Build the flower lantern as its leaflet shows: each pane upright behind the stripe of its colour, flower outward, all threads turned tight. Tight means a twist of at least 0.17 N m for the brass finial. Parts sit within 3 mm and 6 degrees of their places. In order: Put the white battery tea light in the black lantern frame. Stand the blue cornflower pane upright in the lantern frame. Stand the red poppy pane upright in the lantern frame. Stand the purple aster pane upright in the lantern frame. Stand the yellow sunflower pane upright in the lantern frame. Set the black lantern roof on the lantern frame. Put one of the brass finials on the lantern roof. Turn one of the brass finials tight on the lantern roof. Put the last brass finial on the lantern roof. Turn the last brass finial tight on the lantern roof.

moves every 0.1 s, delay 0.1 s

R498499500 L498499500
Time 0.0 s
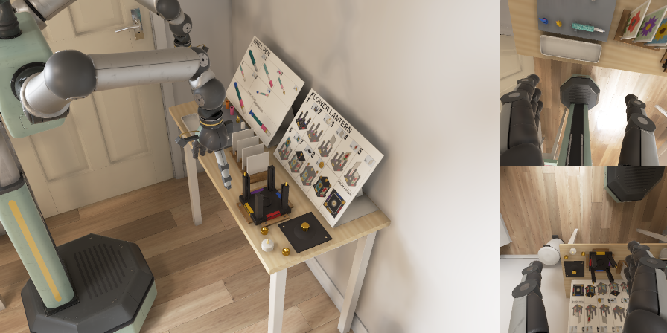C542 R477714488500600501450500587126t500425645i523574647m500574647r477574647e410624454 L444733618500600500550500413126t500576645i523426647m500426647r477426647e378639647

B501498499
B504492497
B509484494
L501500499 B513476491
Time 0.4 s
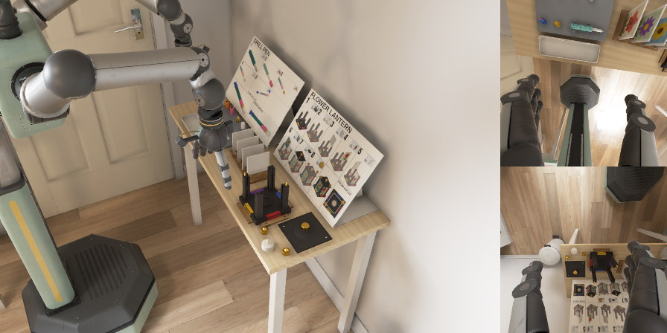C542 R478714486501600501451500587126t500425645i523574647m500574647r477574647e411624453 L446733617500600500549500413126t500576645i523426647m500426647r477426647e380639646

B517469487
B521461485
B524455482
B526450481
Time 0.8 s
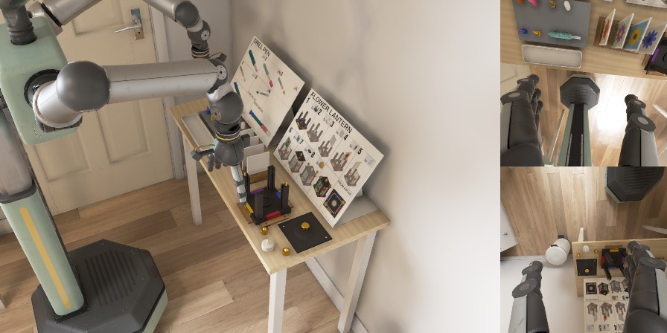C542 R490714471500600501454500589126t500425645i523574647m500574647r477574647e420624442 L463733603500600500546500411126t500576645i523426647m500426647r477426647e396639636

B528445478
B530443478
B532439476
B532438475
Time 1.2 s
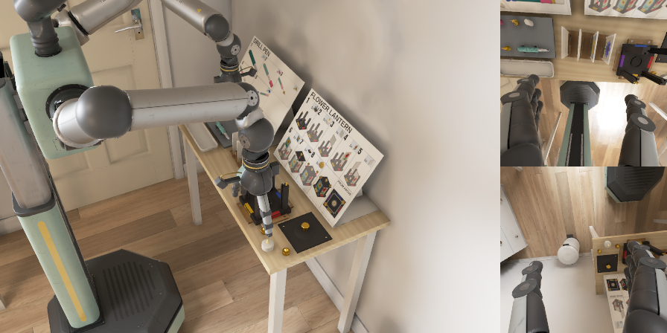C542 R506714445501600501460500592126t500425645i523574647m500574647r477574647e435624422 L489733578500600500540500408126t500576645i523426647m500426647r477426647e422639617

B532438475
B532439476
B531440477
B530442477
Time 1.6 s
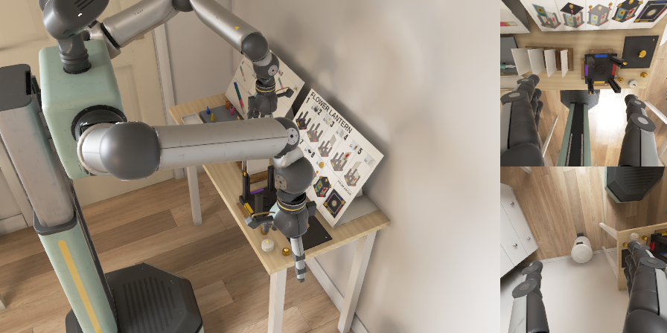C542 R522715418500600501466499594126t500425645i523574647m500574647r477574647e450624397 L513733552500600501534501406126t500576645i523426647m500426647r477426647e452639593

B528447479
B526452481
B523457483
B519464485
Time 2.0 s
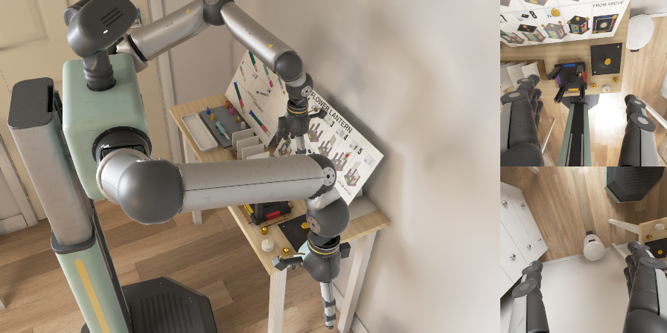C542 R536715388500600501473499596126t500425645i523574647m500574647r477574647e462624374 L537733522500600501527501404126t500576645i523426647m500426647r477426647e477639570

B516470488
B512477491
R498498502 B508485494
hold
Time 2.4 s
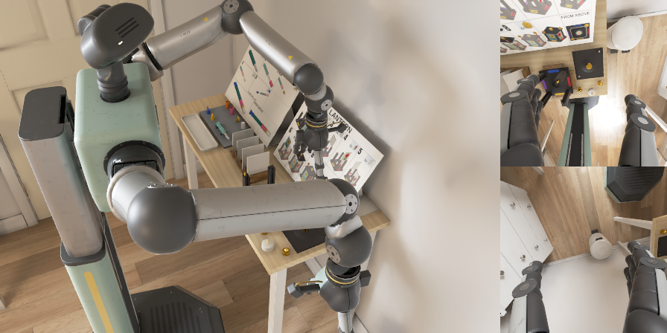C542 R542715373500600501476499597126t500425645i523574647m500574647r477574647e468624361 L547733508500600501524501403126t500576645i523426647m500426647r477426647e490639556

hold
hold
hold
hold
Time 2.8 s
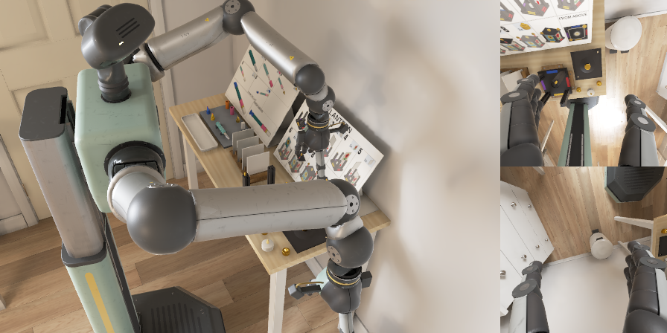C542 R541714374501600500477500597126t500425645i523574647m500574647r477574647e469624359 L547733508500600500523500403126t500576645i523426647m500426647r477426647e491639554

hold
hold
hold
hold
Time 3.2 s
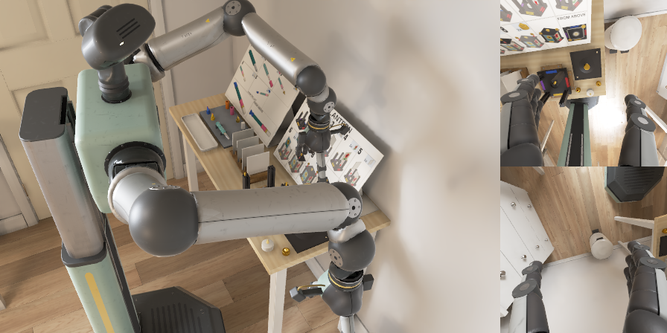C542 R542715373500600501477499597126t500425645i523574647m500574647r477574647e469624359 L547733507500600501523501403126t500576645i523426647m500426647r477426647e492639554

L496497500500498500500t500497500i500503500m500503500r500503500
L494498498500494500500t500494500i500506500m500506500r500506500
L489508494500487500500t500491500i500509500m500509500r500509500
R499500500 L483522492500480501500t500490500i500510500m500510500r500510500
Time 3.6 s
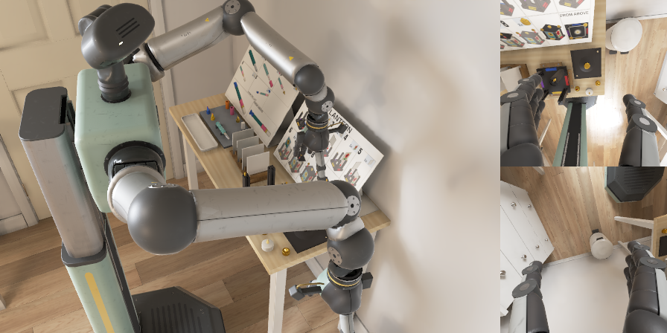C542 R542714373501600501477500597126t500425645i523574647m500574647r477574647e469624359 L546733507500600500530500405123t500571645i523431647m500431647r477431647e491639554

L477533489500472501500t500490500i500511500m500511500r500511500
L474539486500467501500t500492500i500511500m500511500r500511500
L472543485500464501500t500494500i500511500m500511500r500511500
L471544485500463501500t500494500i500511500m500511500r500511500
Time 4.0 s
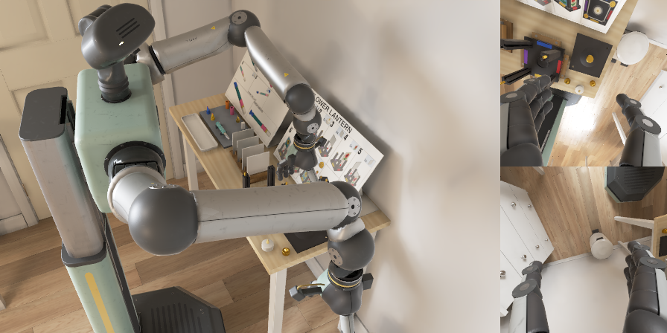C542 R542715373500600501477499597126t500425645i523574647m500574647r477574647e469624359 L536748501498600500567501426099t500561646i523444647m500444647r477444647e495649557

L469544484500462501500t500494500i500511500m500511500r500511500
L470544484501462501500t500492499i500511500m500511500r500511500
L471544484501463501500t500491499i500511500m500511500r500511500
L472542485501465501500t500491500i500512500m500512500r500512500
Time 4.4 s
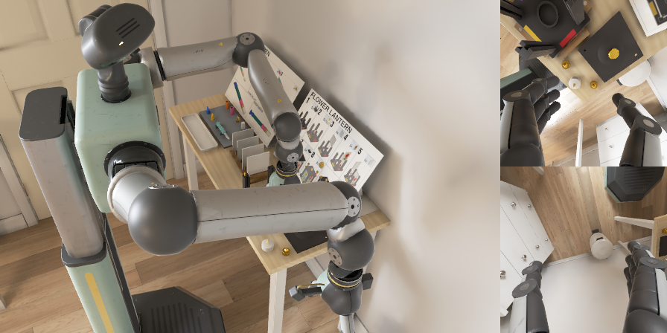C542 R542715373500600501477499597126t500425645i523574647m500574647r477574647e469624359 L525765495497600500594503467082t500555646i523455647m500455647r477455647e498666557

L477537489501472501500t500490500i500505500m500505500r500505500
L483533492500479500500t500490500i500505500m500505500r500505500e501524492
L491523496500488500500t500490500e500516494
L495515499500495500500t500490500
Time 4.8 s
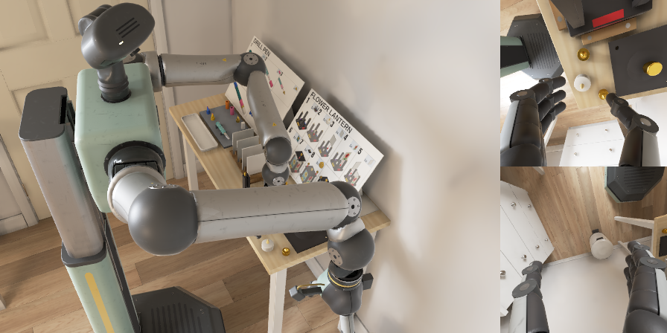C542 R542714373501600501477500597126t500425645i523574647m500574647r477574647e469624359 L515784489496600499599504511061t500543645i523465647m500465647r477465647e499680554

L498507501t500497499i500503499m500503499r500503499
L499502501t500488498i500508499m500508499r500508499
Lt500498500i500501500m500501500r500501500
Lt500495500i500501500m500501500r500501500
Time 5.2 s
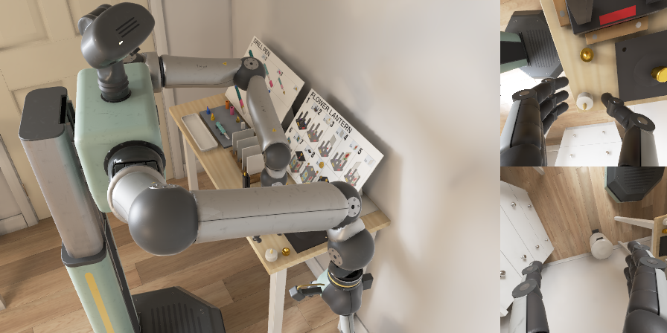C542 R542715373500600501477499597126t500425645i523574647m500574647r477574647e469624359 L515787489496600499599504513050t500537645i523469646m500469646r477469646e499683553

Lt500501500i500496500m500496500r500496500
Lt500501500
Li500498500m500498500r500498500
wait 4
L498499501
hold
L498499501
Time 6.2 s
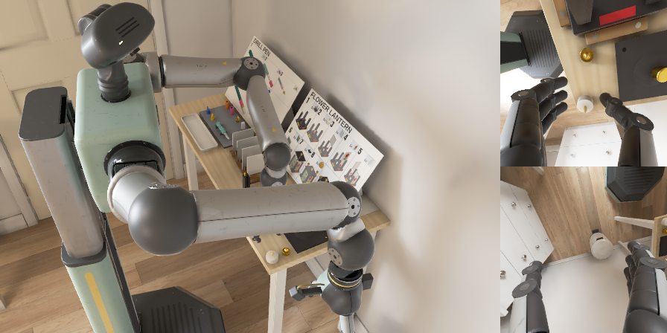C542 R542715373500600501477499597126t500425645i523574647m500574647r477574647e469624359 L515787489496600499599504513049t500534645i523467646m500467646r477467646e499683553

hold
hold
L500501496
L502502491
L503504484
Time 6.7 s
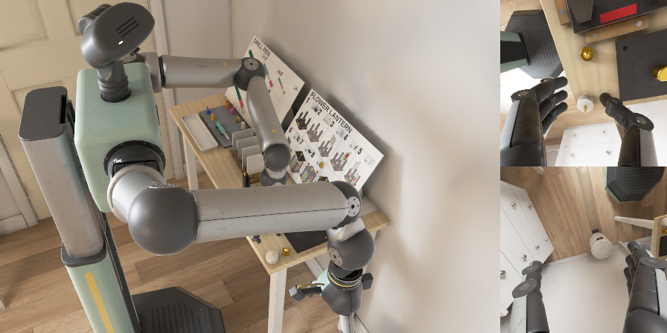C542 R542714373500600501477500597126t500425645i523574647m500574647r477574647e469624359 L515787489496600499599504513049t500534645i523467646m500467646r477467646e499683553

L504505480
L504506479
L504507480
L502512487
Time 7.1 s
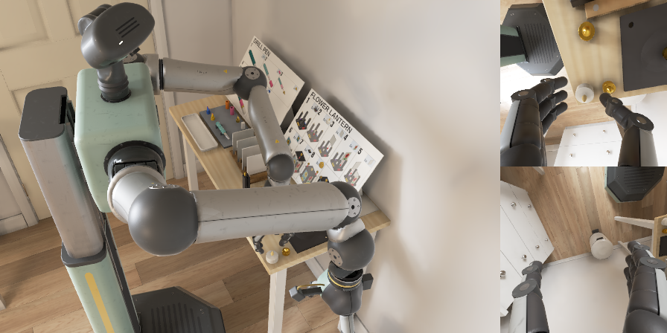C542 R542715373500600501477499597126t500425645i523574647m500574647r477574647e469624359 L517790480496600500599504513049t500534645i523467646m500467646r477467646e500685544

L501517494t500499500i500501500m500501500r500501500
L499517498t500498500
L499512500t500491499i500504500m500504500r500504500
L499506501t500499500i500500501m500500501r500500501
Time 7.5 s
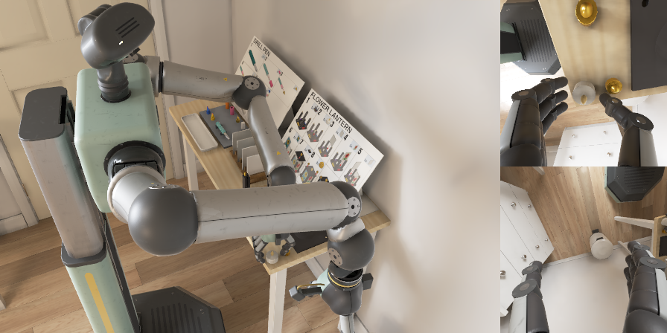C542 R542715373500600501477500597126t500425645i523574647m500574647r477574647e469624359 L518796477496600500599504513048t500533645i523468646m500468646r477468646e499690539

Lt500493499i500504500m500504500r500504500
Lt500502501i500501500m500501500r500501500
Lt500500501i500502500m500502500r500502500
Lt500497501i500504500m500504500r500504500
Li500505500m500505500r500505500
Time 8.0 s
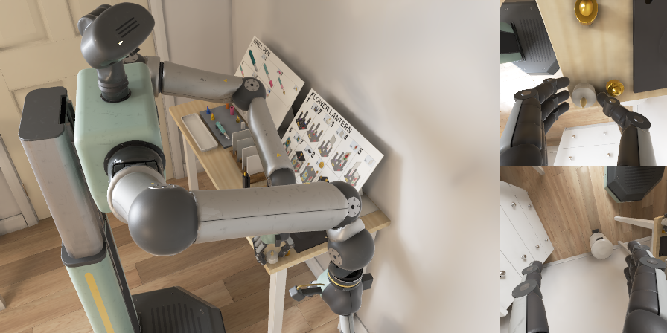C542 R542715373500600501477499597126t500425645i523574647m500574647r477574647e469624359 L518798477496600499599504513042t500530645i523471647m500471647r477471647e499691538

Lt500495500i500505500m500505500r500505500
Lt500495500i500505500m500505500r500505500
Lt500496499i500502500m500502500r500502500
Lt500487496i500505498m500507498r500505498
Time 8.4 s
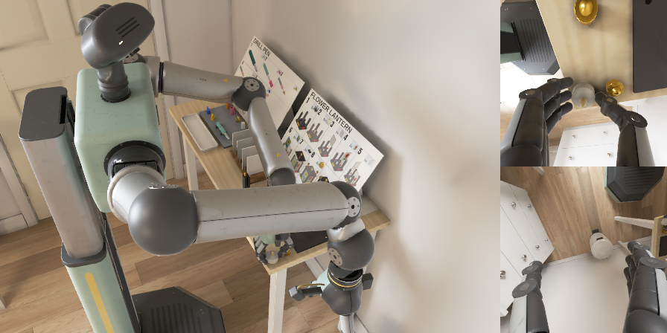C542 R542715373500600501477499597126t500425645i523574647m500574647r477574647e469624359 L518797477496600499599504513034t500526645i523477647m500474647r477477647e499691538

Lt500480492i500508497m500512496r500508497
Lt500480492i500508497m500513496r500508497
Li500507498m500518495r500507498
Lt500486495m500521494r500506499
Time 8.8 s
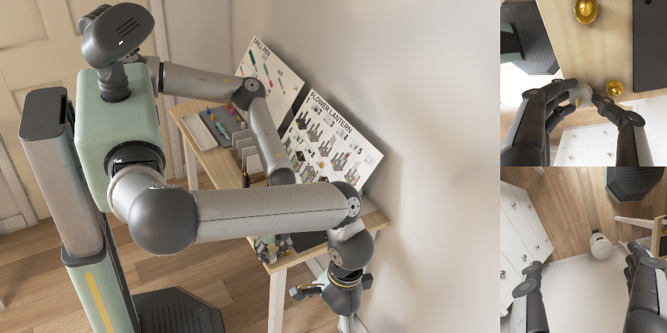C542 R542715373500600501477499597126t500425645i523574647m500574647r477574647e469624359 L518797477496600499599504513031t500520643i523483644m500471647r477481645e499691538

Lt500487496i500502500r500505499
Lt500488497i500500501m500520495
L499498500t500490497i500498501m500517496r500503499
L499492500t500490497m500513497r500502500
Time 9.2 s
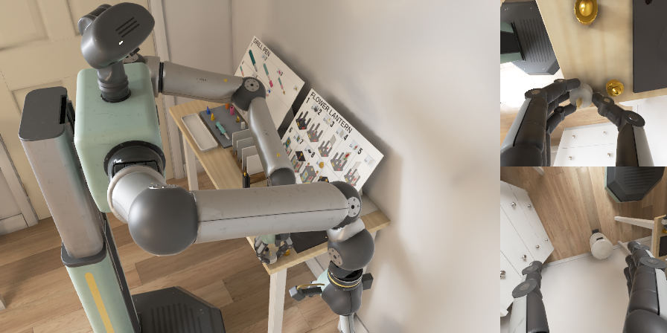C542 R542715373500600501477499597126t500425645i523574647m500574647r477574647e469624359 L518797477496600499599504513031t500521644i523486644m500472647r477483645e499691538

L499484501t500492497i500497501m500512497r500501500
L499471502t500493498m500511497r500500501
L499460503500499500500t500494498i500497501e503474508
L498454510500498500500t500495499m500513497e504461511
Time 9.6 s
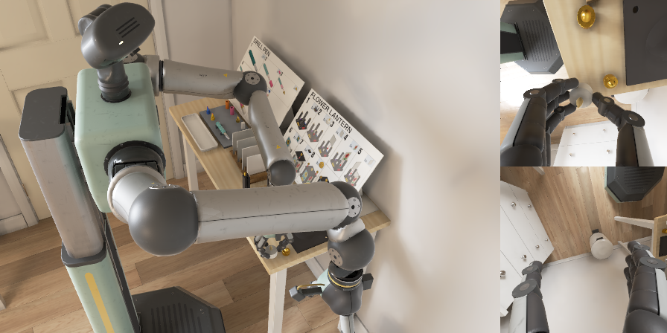C542 R542715373500600501477499597126t500425645i523574647m500574647r477574647e469624359 L518788477496600499599504513032t500521644i523483645m500471647r477482646e500687540

L497453518500497501500m500512497r500500499e501460519
L497458532500495501500t500495499m500513497e496458529
L496466544500493501500i500499500m500511497e492462540
L495474553500492500500t500495498m500512497r500499500
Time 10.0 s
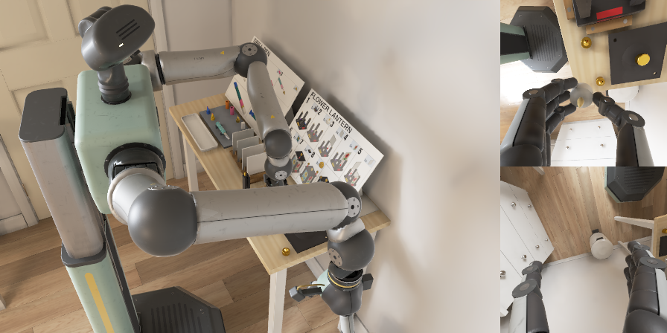C542 R542715373500600501477499597126t500425645i523574647m500574647r477574647e469624359 L517770487496600499598504519032t500522645i523482645m500472647r477482645e500670549

L494480556500491500500
L494484559500491501500t500493498i500501500m500513497r500500501
L494484558500491501500t500491498r500501500
L494486559501491501500t500490497i500502500m500513497r500502500
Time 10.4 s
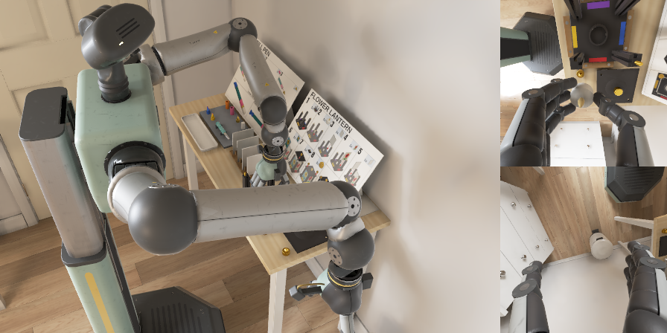C542 R542715373500600501477499597126t500425645i523574647m500574647r477574647e469624359 L516761511496600498595504532032t500523645i523482645m500473647r477481645e493662572

L494492555501491500500e474493540
L496508543500493500500m500511498e481502528
L497523528500496500500t500492498m500510498r500501500
L498525514t500494498i500499500
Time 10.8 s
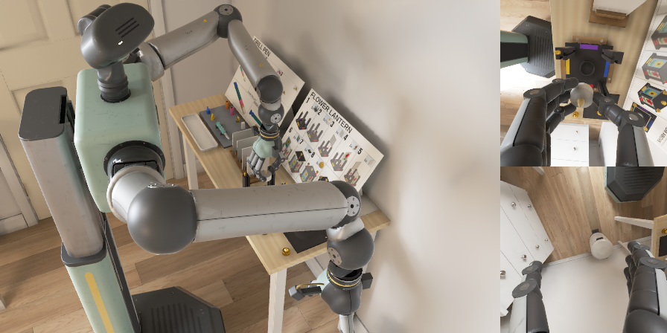C542 R542714373501600501477499597126t500425645i523574647m500574647r477574647e469624359 L514762532496600497590505543032t500522645i523483645m500473647r477482645e482659590

L499517505t500495499m500510498r500501500
L499508500500500500500t500496499i500498501r500499500
L498503500m500509498
L498501501
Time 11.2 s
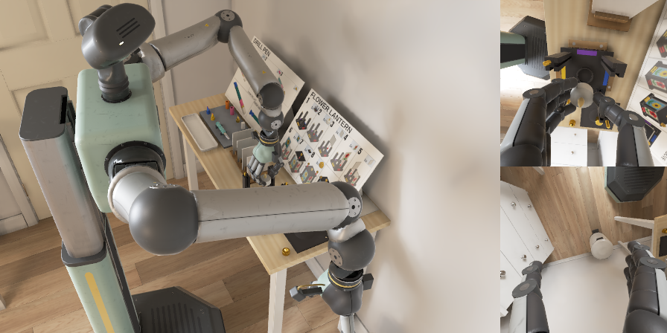C542 R542715373500600501477499597126t500425645i523574647m500574647r477574647e469624359 L514769534496600498590505543033t500523645i523482646m500473647r477482646e482664592

Lt500496499i500499500
hold
hold
Lm500510498
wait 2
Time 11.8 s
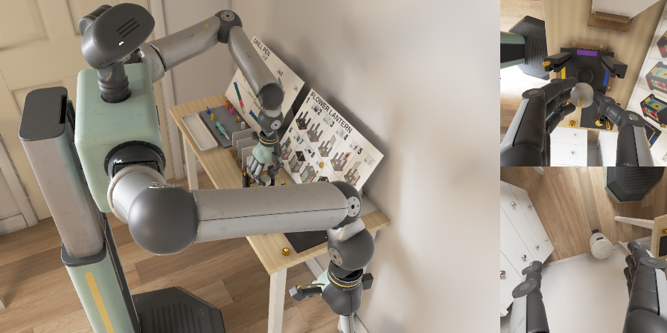C542 R542715373500600501477499597126t500425645i523574647m500574647r477574647e469624359 L514769534496600498590505543033t500523645i523481646m500473647r477481646e482665592

L500504499
L501511499
L500521499
L499529500
L499533501
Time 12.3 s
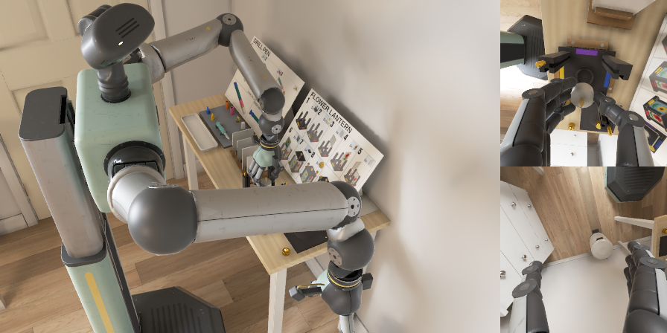C542 R542715373500600501477499597126t500425645i523574647m500574647r477574647e469624359 L514774533496600498590505543033t500524645i523481646m500473647r477481646e483668590

L499532501
L498523500
L498514501
L499506500
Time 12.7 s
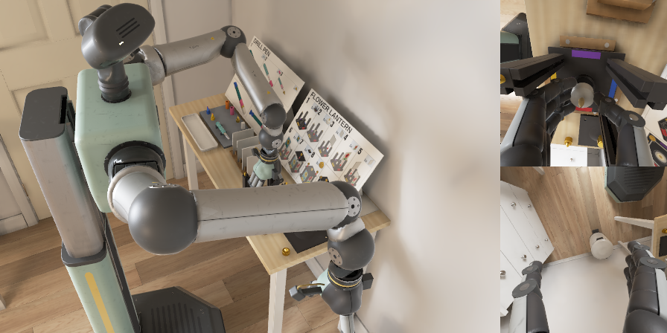C542 R542715373500600501477500597126t500425645i523574647m500574647r477574647e469624359 L514787533495600498590505543033t500524645i523481646m500473647r477481646e485676589

hold
L499500501
L499500501
hold
hold
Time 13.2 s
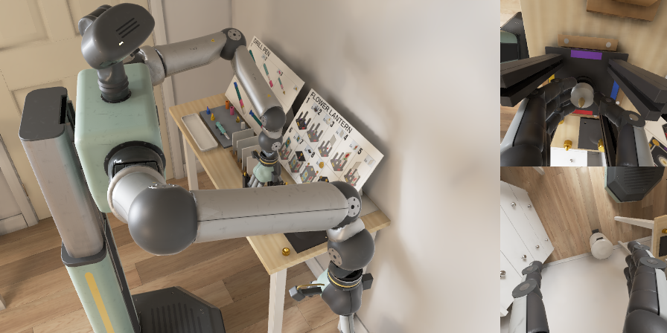C542 R542715373500600501477499597126t500425645i523574647m500574647r477574647e469624359 L514789533496600498590505543033t500524645i523481646m500473647r477481646e485678588

hold
L498502501
L498504502e503500497
L498505502
L499503500
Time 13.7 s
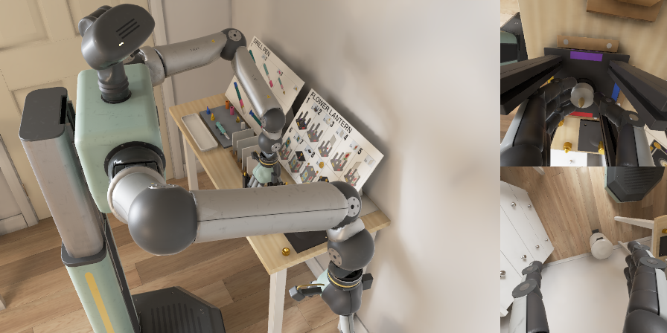C542 R542715373500600501477499597126t500425645i523574647m500574647r477574647e469624359 L514790534496600498590505543033t500524645i523481646m500473647r477481646e485678588

L499505500
L499507501
hold
hold
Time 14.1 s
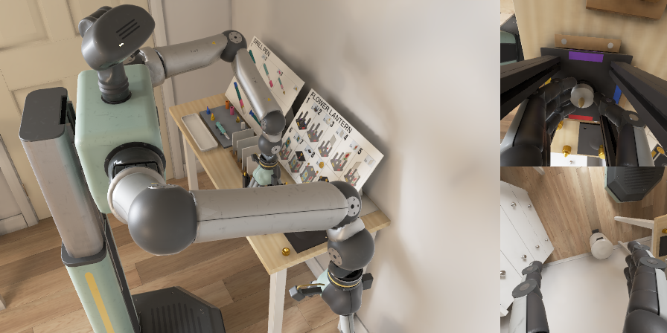C542 R542714373500600501477500597126t500425645i523574647m500574647r477574647e469624359 L514793534496600498590505543033t500524645i523481646m500473647r477481646e485679588

hold
Lt500496499m500507498
Lt500499500m500502500
Lt500501500m500499500
Li500499500r500499500
Lt500501500i500498500m500499500r500498500
L499500500t500501500m500499500
L499500500t500503500i500496500m500497500r500496500
Lt500508499i500492500m500494499r500492500
Li500491500r500491500
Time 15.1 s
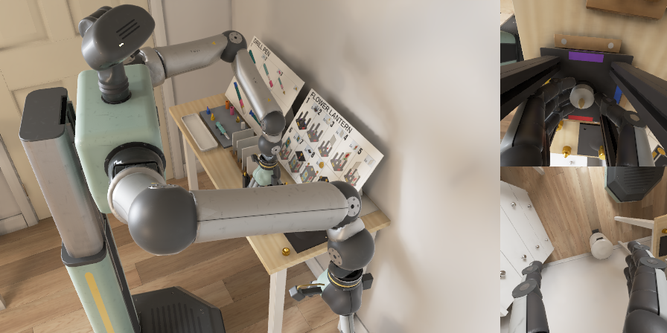C542 R542715373500600501477499597126t500425645i523574647m500574647r477574647e469624359 L514793534496600498590505543037t500526645i523479646m500471647r477479646e485679588

Lm500497500r500493501
Lm500501500r500496501
Lt500501500
Lr500499500
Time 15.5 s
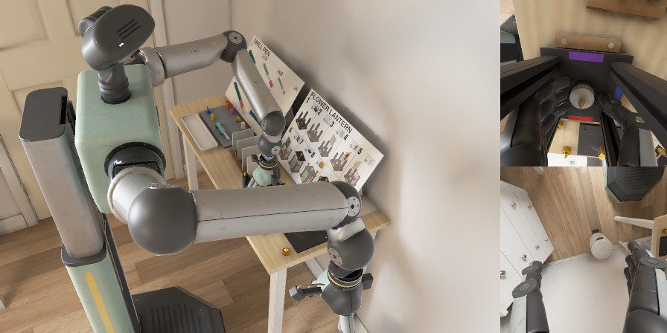C542 R542715373500600501477499597126t500425645i523574647m500574647r477574647e469624359 L514793534496600498590505543048t500533645i523470646m500467647r477470647e486679588

Lm500502500
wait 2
L499493501
L499485501
L499473500
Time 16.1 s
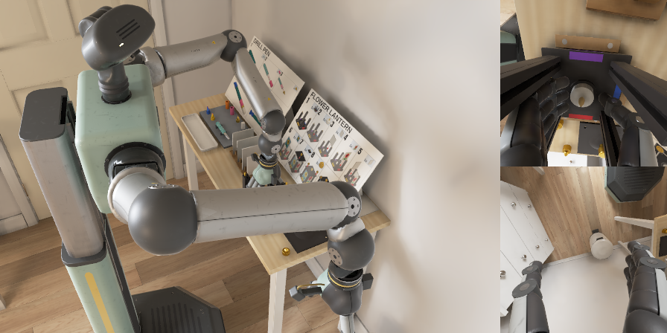C542 R542715373500600501477499597126t500425645i523574647m500574647r477574647e469624359 L514791534496600498590505543046t500533645i523470646m500469647r477469646e485679588

L499462500
L499454501
L499453502500498500500t500499500i500501500m500502499r500502500
L497459509500490500500t500495500i500504500m500506499r500505500e489474510
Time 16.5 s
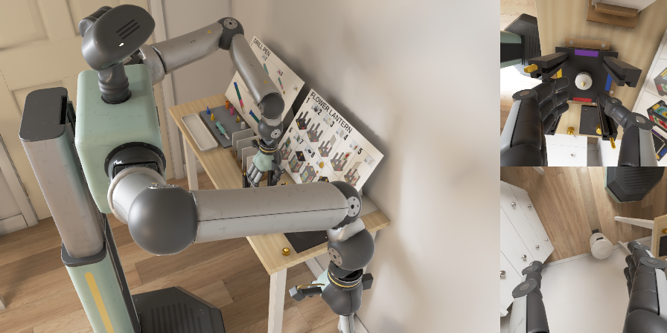C542 R542715373500600501477499597126t500425645i523574647m500574647r477574647e469624359 L514774534496600498590504544046t500533645i523470646m500469647r477469646e483670591

L496467518500481500500t500492500i500508500m500509500r500508500e484481516
L495482529499468500500t500489500i500510500m500511500r500510500e476495526
L493497537498457500500t500498500i500500501m500500501r500501500e470507531
L492502542498452500500t500491498i500504500m500504499r500505499e466510532
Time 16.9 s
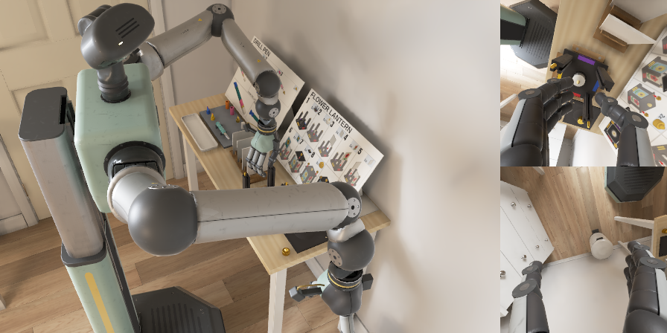C542 R542715373500600501477499597126t500425645i523574647m500574647r477574647e469624359 L513763540498600496574504567032t500527645i523476646m500477646r477476647e476663598

L492502541498452500500t500499500i500501500m500502500r500502500e467509527
L492502540497452501500t500496500i500505500m500505500r500504500
L492502540497453501500t500499500i500501500m500501500r500500501
L493505534497460501500t500490497i500506499m500505499r500505499
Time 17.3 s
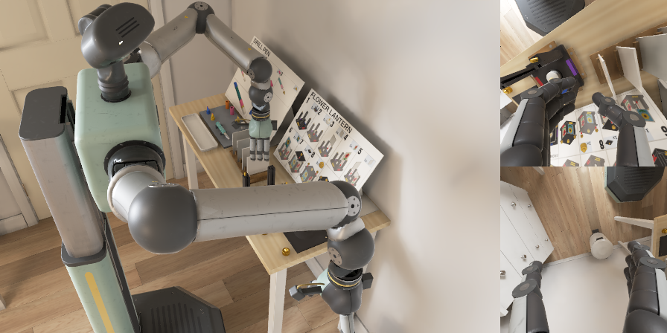C542 R542714373500600501477499597126t500425645i523574647m500574647r477574647e469624359 L510764560502600491502509600024t500522644i523479647m500481647r477480646e460667612

L495508527498468502500t500500501i500501500m500501500r500501500
L497511517499481501500t500500501i500501500r500501500
L498511507499492500500t500494498i500504499m500504499r500505499
L498508501t500501500i500501500m500499500r500500501
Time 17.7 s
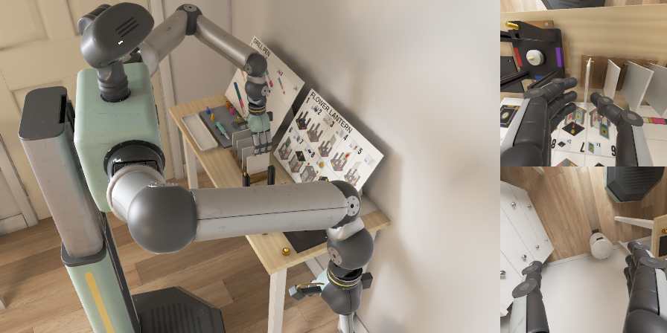C542 R542714373500600501477500597126t500425645i523574647m500574647r477574647e469624359 L509768570504599490465511593019t500519644i523482646m500482646r477482646e450671618

hold
L499500500t500503502m500498501r500498501
Li500499501r500499500
L499500500
hold
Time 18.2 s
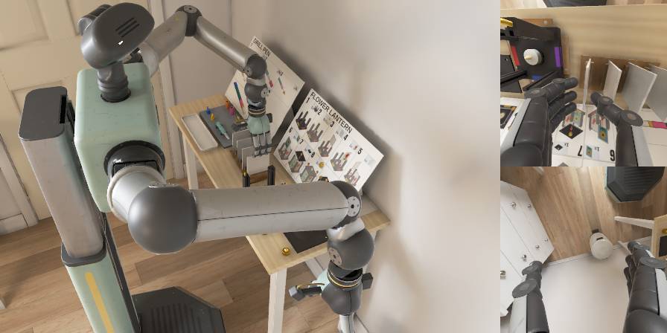C542 R542714373500600501477500597126t500425645i523574647m500574647r477574647e469624359 L508770570504599489463511592020t500520645i523482647m500482647r477482647e450672618

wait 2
L499506500
L499513500t500498500i500502500m500502500r500502500e506503496
L498517500501500500500t500497499i500502499r500502499
L499515500t500492498i500504499m500504499r500504499
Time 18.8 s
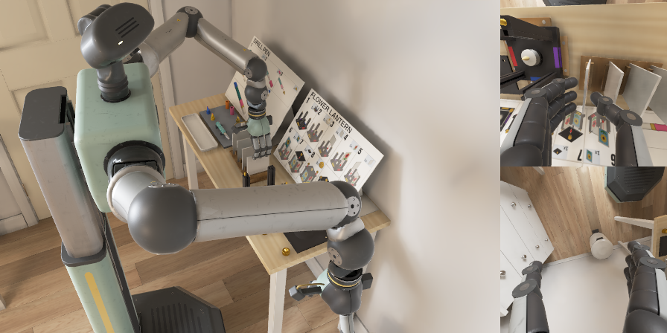C542 R542714373500600501477500597126t500425645i523574647m500574647r477574647e469624359 L508772570504599489463511592020t500520645i523482647m500482647r477482647e451673617

L499510500t500498500i500501500m500501500r500501500
Lt500495498i500503499m500503499r500503499
Lt500502500i500499500m500499500r500500501
Lt500500501i500501500m500501500r500501500
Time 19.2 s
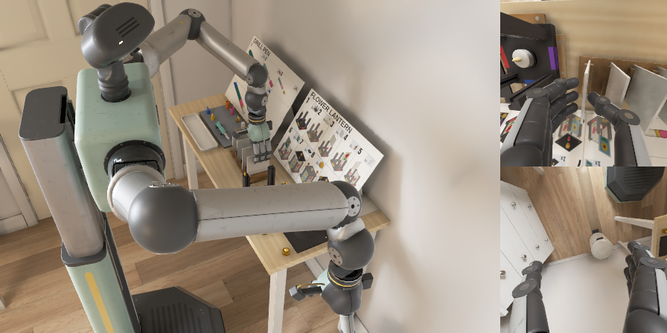C542 R542714373500600501477500597126t500425645i523574647m500574647r477574647e469624359 L509777570504599490463510592012t500514644i523485646m500485646r477485646e452674617

Lt500498502i500503501m500504501r500504501
Lt500497501r500505500
Lt500495500i500505500m500505500r500505500
Lt500494500i500506500m500506500r500506500
Lt500495500i500506500m500506500r500505500
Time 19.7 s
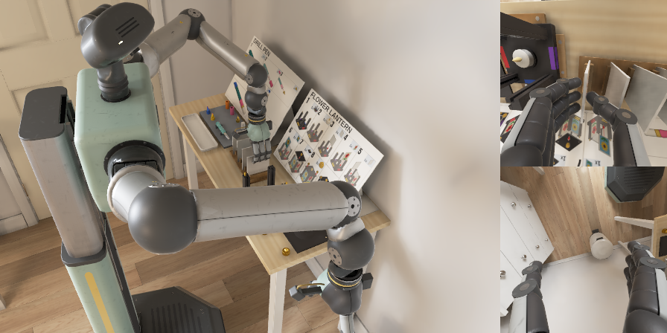C542 R542714373500600501477500597126t500425645i523574647m500574647r477574647e469624359 L509777570504599490463511592007t500513645i523488647m500488647r477489647e452674617

Lt500497500i500505500m500506500r500505500
Lt500494497i500503498m500503498r500503498
Lt500483491i500508496m500508496r500508496
Lt500473483i500513493m500513493r500513493
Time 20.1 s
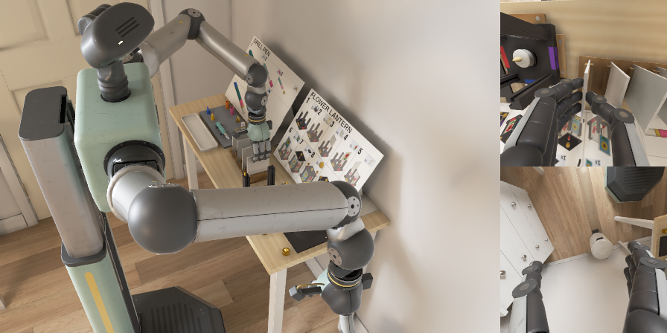C542 R542714373500600501477500597126t500425645i523574647m500574647r477574647e469624359 L509777570504599490463511592000t500511646i523492647m500493648r477493647e452674617

Lt500471481i500514492m500515492r500515492
L499498500t500472482i500515492m500516492r500516492
L499493500t500473483i500515493
L499487501
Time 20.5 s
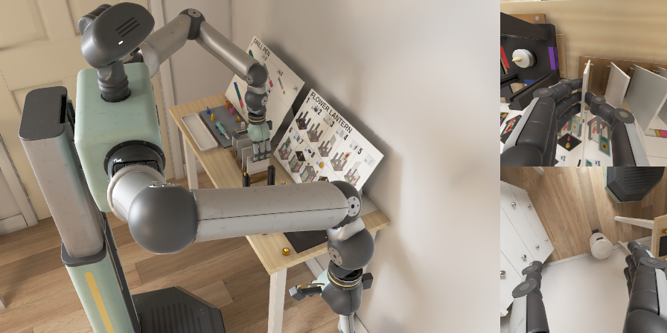C542 R542714373500600501477500597126t500425645i523574647m500574647r477574647e469624359 L509777570504599490463511592000t500508644i523493646m500493646r477493646e452674617

L499479501
L498472500
L499463499500501500500
L500457498500504500500
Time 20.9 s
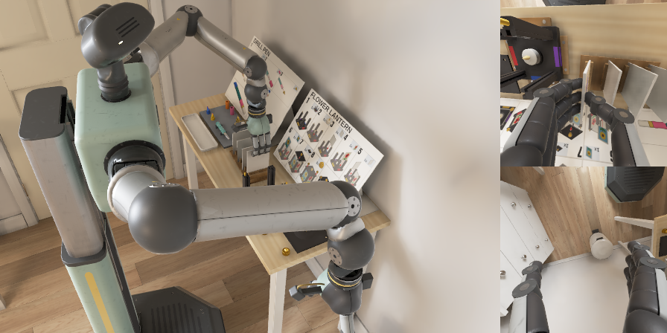C542 R542714373500600501477500597126t500425645i523574647m500574647r477574647e469624359 L508769570504599490463511592000t500508644i523493646m500493646r477493646e450671618

L504455492501511500500e507470493
L507458484501520501500e518460485
L512467476502533501500e528462478
L516478469502542500500e535470472
